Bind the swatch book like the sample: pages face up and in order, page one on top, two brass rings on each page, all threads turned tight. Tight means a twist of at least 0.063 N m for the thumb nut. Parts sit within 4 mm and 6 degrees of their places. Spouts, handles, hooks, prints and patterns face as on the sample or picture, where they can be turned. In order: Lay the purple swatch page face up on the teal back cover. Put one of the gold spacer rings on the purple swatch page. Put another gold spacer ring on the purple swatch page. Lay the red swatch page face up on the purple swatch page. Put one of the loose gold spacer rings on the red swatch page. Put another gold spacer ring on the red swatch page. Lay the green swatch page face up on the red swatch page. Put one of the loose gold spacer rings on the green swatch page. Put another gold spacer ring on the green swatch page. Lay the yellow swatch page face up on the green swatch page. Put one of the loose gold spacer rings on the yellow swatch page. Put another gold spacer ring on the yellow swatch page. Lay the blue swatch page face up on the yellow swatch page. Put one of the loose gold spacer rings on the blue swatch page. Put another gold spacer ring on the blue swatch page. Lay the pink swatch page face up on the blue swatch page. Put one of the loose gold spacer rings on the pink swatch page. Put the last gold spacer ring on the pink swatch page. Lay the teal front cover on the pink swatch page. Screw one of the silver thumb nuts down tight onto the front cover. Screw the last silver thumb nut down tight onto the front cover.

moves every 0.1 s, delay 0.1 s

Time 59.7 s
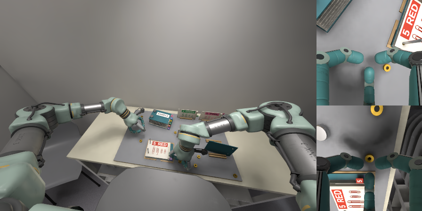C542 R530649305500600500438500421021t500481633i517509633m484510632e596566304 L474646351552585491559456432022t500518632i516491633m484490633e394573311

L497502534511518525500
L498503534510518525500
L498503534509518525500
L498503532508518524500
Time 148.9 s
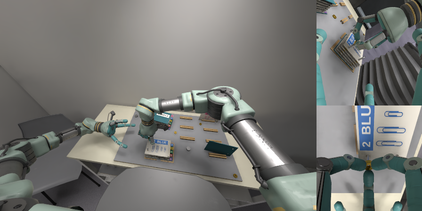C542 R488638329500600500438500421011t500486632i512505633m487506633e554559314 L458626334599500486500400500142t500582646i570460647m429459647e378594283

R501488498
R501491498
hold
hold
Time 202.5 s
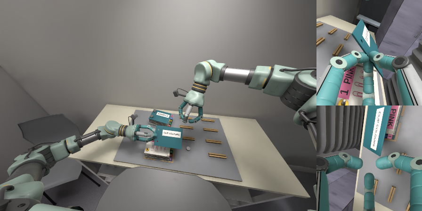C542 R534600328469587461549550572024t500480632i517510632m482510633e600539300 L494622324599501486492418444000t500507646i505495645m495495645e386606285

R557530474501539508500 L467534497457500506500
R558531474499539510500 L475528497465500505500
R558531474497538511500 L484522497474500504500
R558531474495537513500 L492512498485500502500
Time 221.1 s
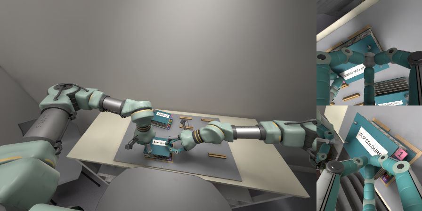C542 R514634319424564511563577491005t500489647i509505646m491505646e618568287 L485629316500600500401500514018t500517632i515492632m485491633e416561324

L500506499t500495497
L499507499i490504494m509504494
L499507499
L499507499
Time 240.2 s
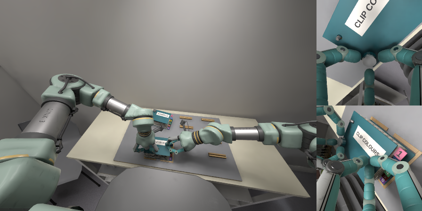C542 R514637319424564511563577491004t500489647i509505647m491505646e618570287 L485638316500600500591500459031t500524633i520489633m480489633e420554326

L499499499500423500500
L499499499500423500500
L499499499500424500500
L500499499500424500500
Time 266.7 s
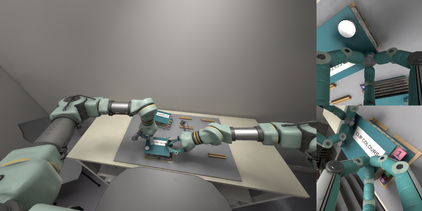C542 R514637319424564511563577491005t500489647i508505647m491505646e618570287 L487638330500600499401500514018t500517632i515492632m486492632e417574323

L499498499
hold
hold
Ri503503501m498505503
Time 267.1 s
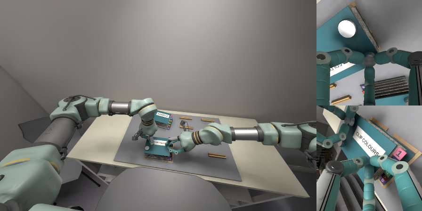C542 R514637319424564511563577491005t500489647i509505647m491505646e618570287 L487638330500600499401500514018t500517632i515492632m486492632e417574323

Lm506504497
hold
Rm498505502 L499499499500504500500
L500499499500511500500
Ri501503501 L500499499500523500500i492506494m505503498
L500499499501536500500
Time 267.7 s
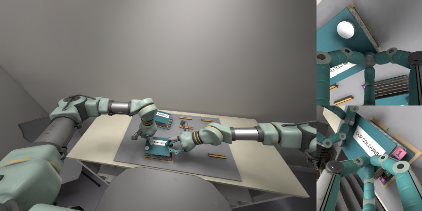C542 R514637319424564511563577491005t500489647i510505647m491505647e618570287 L487638330500600499402500518018t500517632i515492632m485492632e417574323

Rm498505501 L500499499501550500500
L500499499500563500500
L500499499500571500500
L500499499500576500500
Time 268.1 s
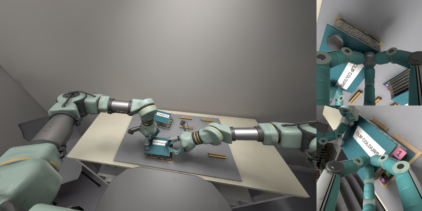C542 R514637319424564511563577491005t500489647i509505647m491505647e618570287 L487638330500600500426500567018t500517632i515492632m486493632e418570324

L500499499500578500500
Ri501503500 L500499500500579500500
L500499500500579500500
L500499500500579500500
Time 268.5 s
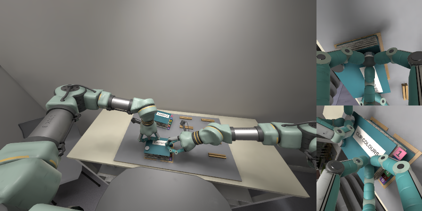C542 R514637319424564511563577491005t500489647i509505646m491505647e618570287 L487638330500600500500500600018t500517632i515492632m486492632e419563325

Ri500503501 L500499500500579500500
L500499500500578500500
Ri500502501 L500500500500578500500e508479502
Ri500502501 L500499500500579500500
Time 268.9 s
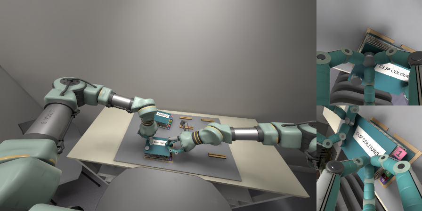C542 R514637319424564511563577491005t500489647i509505646m491505647e618570288 L487638330499600500575501566018t500517632i515492632m486492632e421556326

L500499499501579500500
Ri500502501 L500499499500579500500i492507493m504503498
L500500500500579499500
L500500500500579499500e510481501
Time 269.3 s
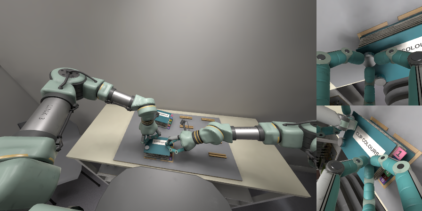C542 R514636319424564511563577491005t500489647i509505647m491505647e618569288 L487637330500600500600501498018t500517632i515491632m485492632e424548327

Ri500503501m499505501 L500499500500579499500
L500499499500579500500
Ri499502501 L500500499500578500500
L500499499500578500500
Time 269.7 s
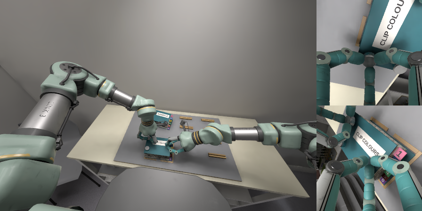C542 R514637319424564511563577491005t500489647i509506647m491506647e618570288 L487639330500600500556500417018t500517632i515491632m485492632e426544327

L500499499500578500500
L500500499500579500500
L500500499500579500500
Ri501503500 L500500499500579500500
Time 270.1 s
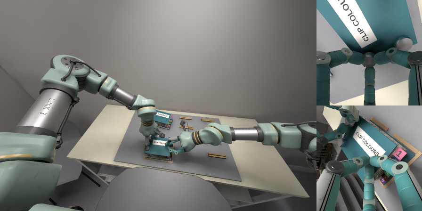C542 R514637319424564511563577491004t500489647i508505647m491505647e618570287 L487639330500600500476500403018t500517632i515491632m485493632e430539327

L500499499500575500500
L500499499500568500500
L500499499500551500500
L500499499500531500500
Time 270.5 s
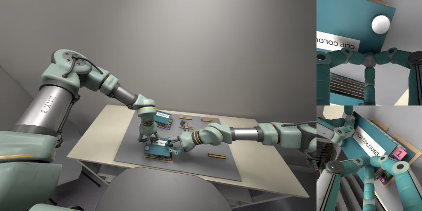C542 R514637319424564511563577491005t500489647i508505646m491505646e618570288 L487639330500600500414500448018t500517632i515492632m485493632e433535326

hold
Ri501502501 Lm504502499
Rm500504502
hold
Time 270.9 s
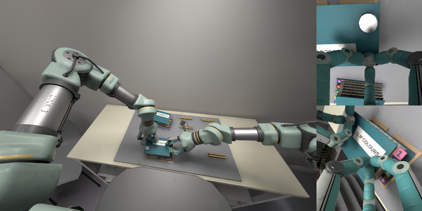C542 R514637319424564511563577491004t500489647i509505646m491505646e618570287 L487639330500600500406500466018t500517632i515492632m485493632e433534326

Lt500494495i493507494
Lt500497498i497504498m502501500
Lt500501500i500499500m500499500
Rm499505501 L500498499t500502500i501499500m498499500
Lt500503500i503498500m497498500
L500499499500490500500t500504500i504497500m496498500
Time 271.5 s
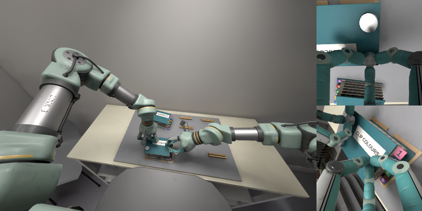C542 R514637319424564511563577491004t500489647i509505647m492505647e618570287 L487639330500600500406500465019t500518632i515492632m485492632e433534326

L499499499500474500500t500504500i504497500m496497500
Rm498505501 L499499499500454500500i503498500
L499499499500439500500
Ri501503501 L499499499500429500500m499499500e485523502
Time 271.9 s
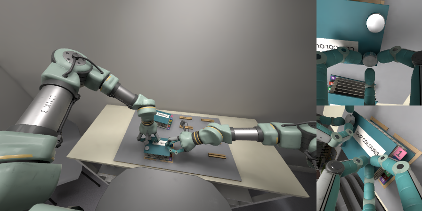C542 R514637319424564511563577491004t500489647i509505647m491505647e618570287 L487639330500600500415500447029t500523632i519489632m481490632e433535326

L499499499500424500500
L499499499500421500500
L499499500500421500500
L500499499500421500500
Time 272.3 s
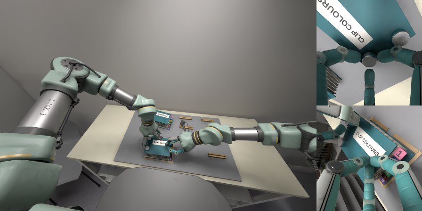C542 R514637319424564511563577491005t500489647i508505647m491505646e618570287 L487639330500600500477500403031t500523632i520488632m480489632e428541327

L500499500501421500500
L500499499501421500500
Rm499504502 L499499499501421500500
L499499499500421500500
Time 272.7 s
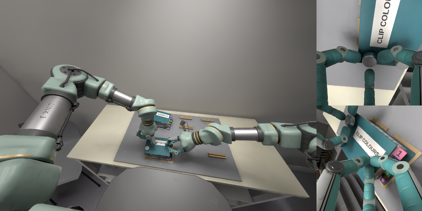C542 R514637319424564511563577491005t500489647i508505647m491505646e618571287 L487639330500600500558500419031t500523632i520488632m480489632e425547327

L499499499500420500500
L500499499500420500500
Ri502502501 L500499499500421500500
L500499499501421500500
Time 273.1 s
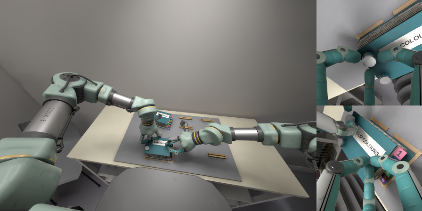C542 R514637319424564511563577491004t500489647i509505647m491505647e618571287 L487639330500600500600500490031t500523632i520488632m480489632e422553327

L499499499500421500500
L499499499500421500500
L499499499500423500500e496517498
L500499499500423500500
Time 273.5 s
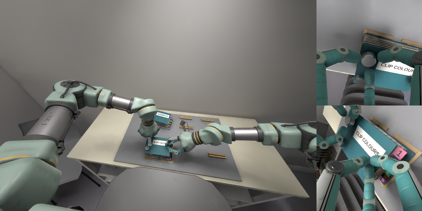C542 R514638319424564511563577491004t500489647i509505647m492505647e618571287 L487639330500600500573500568031t500523632i520488632m480489632e420560326

L500499499500423500500
L500499499500422500500
Ri501503501m498505501 L499499499500421500500
L499499499500421500500e499520497
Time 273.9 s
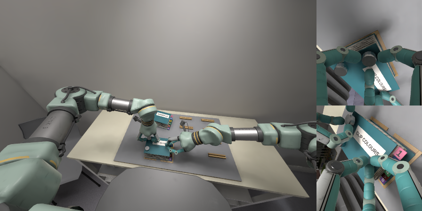C542 R514638319424564511563577491004t500489647i509505647m492505647e618571287 L487639330500600500509500600031t500523632i520488632m480489632e418566325

L499500499500421500500
L500499499500421500500
Rm498505502 L500499499500421500500
L500499499500421500500
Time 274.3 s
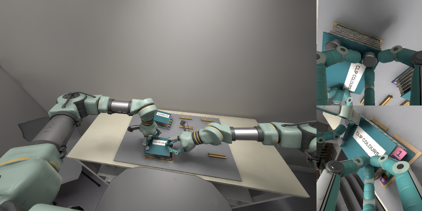C542 R514637319424564511563577491004t500489647i509505646m491505646e618570287 L487638330500600500424500565031t500523632i520488632m480489632e417572324

Ri502503501 L499499500500421500500
L499499500500425500500e502530492
L499499499500431500500
L500500499500447500500t500495500i496502500m504502500
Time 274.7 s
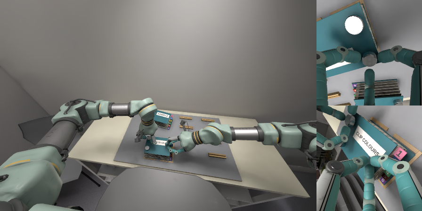C542 R514637319424564511563577491005t500489647i509505646m491505646e618570287 L487638330500600500401500487031t500523632i520488632m480489632e417580322

L500500499500467500500
L500500499500484500500t500495500i496502500m504502500
Lt500496500i496503500m504502500
Li496503500m504502500
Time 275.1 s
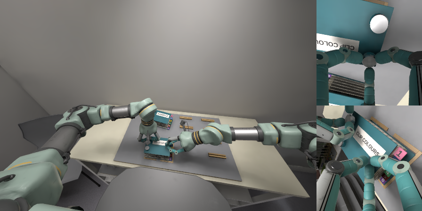C542 R514637319424564511563577491005t500489647i509505646m491505646e618570287 L487639330500600500417500444022t500519632i516490632m483491632e418586320

Lt500502500m504502500
Lt500500499i499501499m502501499
Lt500498498i496502497m504502497
Ri502502502
L500499499500509500500t500496499i495503497m505502497
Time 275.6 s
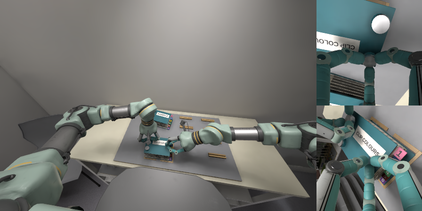C542 R514637319424564511563577491005t500489647i509505646m491505646e618570287 L487639330500600500418500442019t500518632i515492632m485492633e418586320

L500499499500525500500t500497499
L500499499500544500500
L500499499500560500500
L500499500500571500500
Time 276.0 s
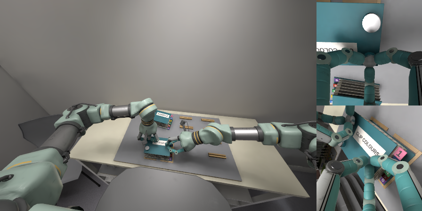C542 R514637319424564511563577491005t500489647i509505647m491505647e618570287 L487639330500600500406500467018t500517632i514492632m485492632e418584321

Rm497504502 L500499500500576500500
L500499500500578500500
L500499500500578500500t500496498i494503496m506503496
L500499499500579500500
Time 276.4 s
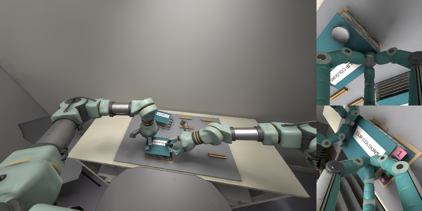C542 R514637319424564511563577491005t500489647i509505647m491505647e618570288 L487639330500600499411500545018t500517632i515492632m485492632e418576323

L500499499500579500500t500495498i492504495m507503496
L500499499500579500500t500495497m508504495
Ri502503501 L500499499500579499500
L500500499500579499500
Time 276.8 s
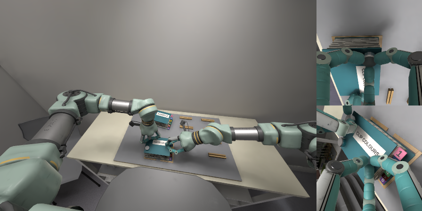C542 R514637319424564511563577491004t500489647i509505647m491505647e618570288 L487639330499600500475500597018t500517632i515492632m485492632e419569325

L500500499500579500500i491505494
L500500499500579500500
L500499499500579500500
L500499499500579500500
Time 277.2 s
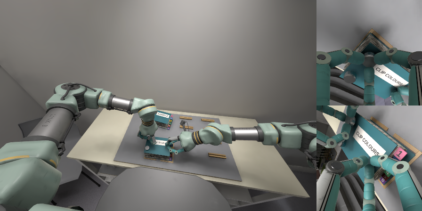C542 R514637319424564511563577491005t500489647i509505647m491505647e618570288 L487639330500600500556500583018t500517632i515492632m485492632e420562326

L500500499500579500500
L500500499500579500500
L500500499500579500500
L500500499500579500500
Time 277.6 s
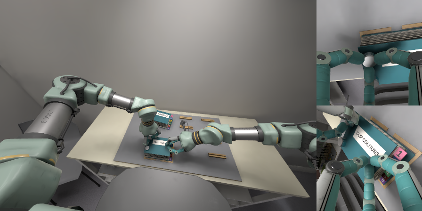C542 R514637319424564511563577491005t500489647i509505647m491505647e618570287 L487639330500600500599500513018t500517632i515491632m485492632e422555326

Ri501503501 L500500499500579500500
L500500499500580500500
L500500499500580500500
L500500499500579500500
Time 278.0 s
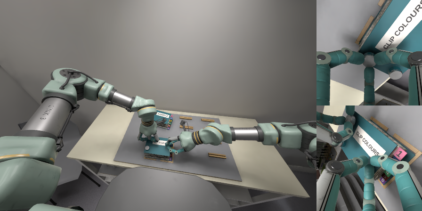C542 R514637319424564511563577491005t500489647i509505647m491505647e618570287 L487639330500600501575500434018t500517632i515491632m485492632e424549327

Rm498504503 L500500499500579500500
L500500499500579500500
L500500499500579500500
L500500499500579500500
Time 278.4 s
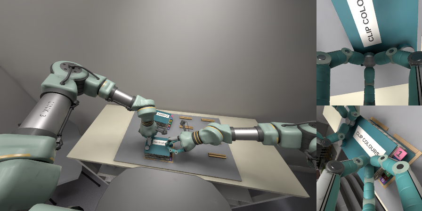C542 R514637319424564511563577491004t500489647i509505647m491505648e618570287 L487639330500600500499500400018t500517632i514491632m485492632e427543327

Ri502503500m497505501 L500500499500579500500
L499500499500575501500
L499500499500569501500
Rm498506501 L499500499500553501500
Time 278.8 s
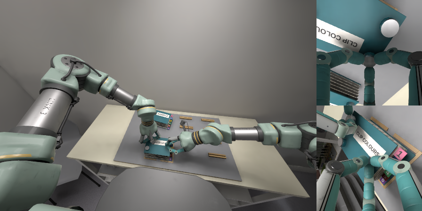C542 R514637319424564511563577491005t500489647i509505646m491505647e618570288 L487639330501600500432500426018t500517632i514491632m485492632e430539327

L499500499500533500500i491505494m509503495
Ri501503502 L499500499500516500500
hold
hold
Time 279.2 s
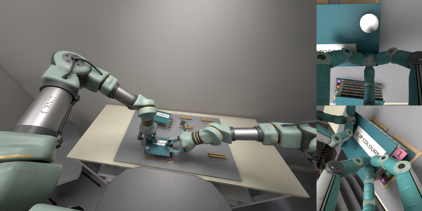C542 R514637319424564511563577491005t500489647i509505646m491505646e618570288 L487639330500600500406500465018t500517632i515491632m485492632e432536327

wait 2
L499499499t500496499i493504496m507502497
Lt500499500i498501499m502501499
Lt500501500i501500500m499500500
Ri501502502 L500499499500497500500t500503500i502499500m498499500
L500499499500483500500t500504500i503498500m497498500
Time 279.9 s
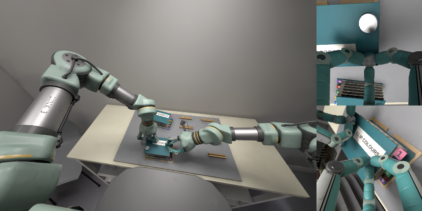C542 R514637319424564511563577491005t500489647i509505646m491505647e618570287 L487639330500600500406500466019t500517632i515491633m485492633e432536327

Rm499505502 L500499499500466500500t500505500i504498500m496498500
L499499499500447500500i504498500m496498500e495508501
Ri502503501 L499498499500434500500t500502500m497498500
L500498499500426500500
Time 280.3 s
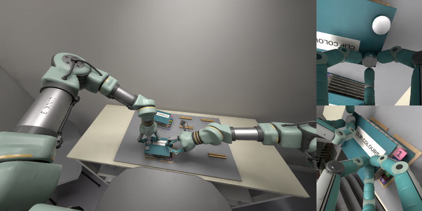C542 R514637319424564511563577491005t500489647i509505647m491505647e618570287 L487639330500600500424500435029t500523632i519489633m481489633e431538327

L499499499500422500500t500501501
Rm499505501 L500499499500421500500
L499499500501421500500
L500499499500421500500
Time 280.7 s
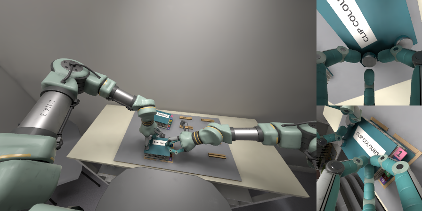C542 R514637319424564511563577491005t500489647i509505647m491505647e618570287 L487639330500600500497500400031t500524633i520489633m480488633e428542327

Ri501503500 L500499499501421500500
L499499499500421500500
L499499499500421500500
L499499499500421500500
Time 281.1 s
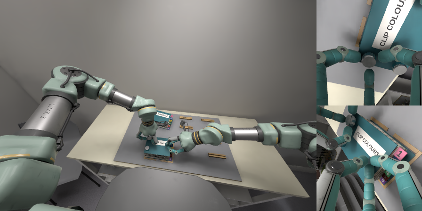C542 R514637319424564511563577491005t500489647i509505646m491505647e618570287 L487639330500600500573500431031t500524633i520488633m480488633e425547327

L500499499500421500500
L500499499501421500500
L500499499501421500500
L499499499500421500500e495518499
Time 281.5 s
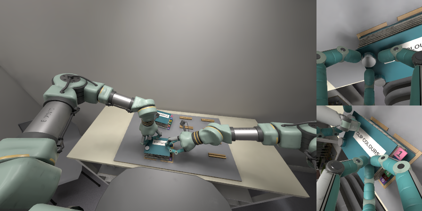C542 R514637319424564511563577491005t500489647i509505646m491505647e618570287 L487639330500600500600500509031t500524633i520488633m480488633e422553327

L499499499500421500500
L500499499500421500500
Ri500503501 L500499500500420500500
L500499500500420500500
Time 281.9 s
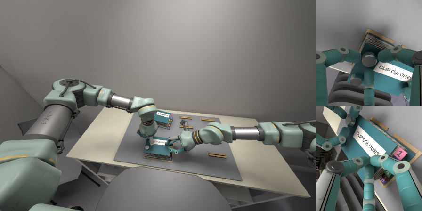C542 R514636319424564511563577491005t500489647i509505646m491505646e618570287 L487638330500600500567500574031t500524633i520488633m480488633e420558326

L499499500500420500500
L499499499500421500500
Ri500503501 L499499499500421500500
L500499499500421500500
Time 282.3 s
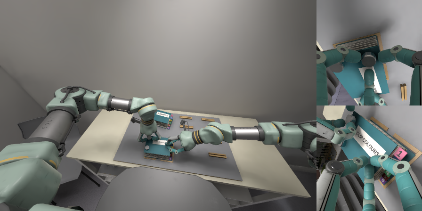C542 R514636319424564511563577491005t500489647i509505646m491505646e618570287 L487638330500600500488500599031t500524633i520488633m480488633e419565325

L500499499500421500500
L500499499500421500500
Rm499505502 L499499499500421501500
Ri500503501 L499499499500421501500
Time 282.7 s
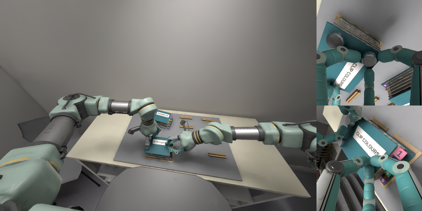C542 R514636319424564511563577491005t500489647i509505647m491505647e618570287 L487638330500600500412500547031t500524633i520488633m480488633e418573324

L499499499500422500500
L500499499500428500500
L500499498500438500500t500495500i496502500m504502500
L500500499500457500500t500494500
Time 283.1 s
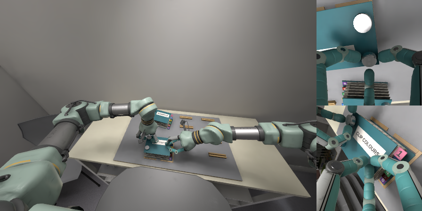C542 R514636319424564511563577491005t500489647i509505647m491505647e618570287 L487638330500600500405500468031t500524633i520489633m480488633e417580322

Li496503500m504502500
Lt500496500i496503500m504503500
Lt500497500i496503500m504503500
Lt500501500i498501500m504503500
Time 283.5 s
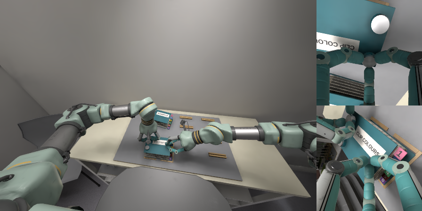C542 R514636319424564511563577491005t500489647i509505647m491505647e618570287 L487638330500600499418500443020t500518633i516491633m484491633e418584321

Rm499505501 Lt500500499i498501499m502501499
Ri499503501 Lt500497497i495502496m504502496
hold
Li495502497m504502497
Li496502498
Ri500503500 L500499499500509500500
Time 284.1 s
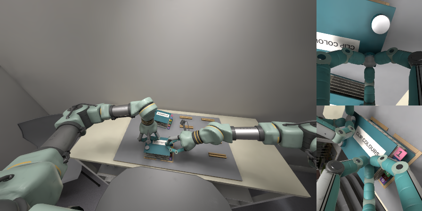C542 R514636319424564511563577491004t500489647i508505647m491505647e618570287 L487638330500600499418500443018t500518632i515492632m485492632e418584321

L500499499500524500500
L499499499500543500500
L499499499500560500500
L499500499500571500500
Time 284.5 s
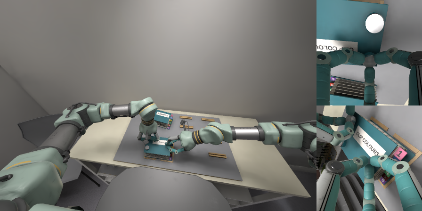C542 R514636319424564511563577491004t500489647i509505647m491505647e618570287 L487638330500600499408500460018t500518632i514492632m485492632e418582321

L500499499500576500500t500498499i496503498
L500499499500578500500
L500499500500579500500
L500500500500579500500
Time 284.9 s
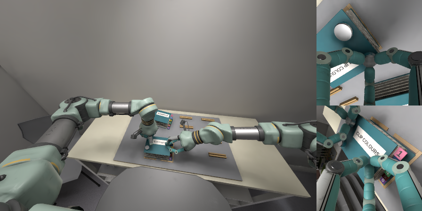C542 R514636319424564511563577491004t500489647i509505647m491505647e618570287 L487638330499600500407500536018t500518632i514492632m485492632e418575323

Ri500503500 L500500500500579500500
L500500500500579499500
L500500500500579499500
L500499500500579500500
